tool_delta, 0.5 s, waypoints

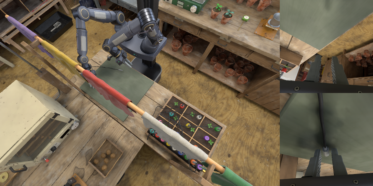R -455 987 483, 14 76 -63, 98 0 21, 20. L -124 870 592, 59 77 -23, 14 19 97, 20. Base. Camera 1018, -5 92 38, 100 5 0

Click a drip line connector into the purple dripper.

R502499502500500500480 L500500500500500500501
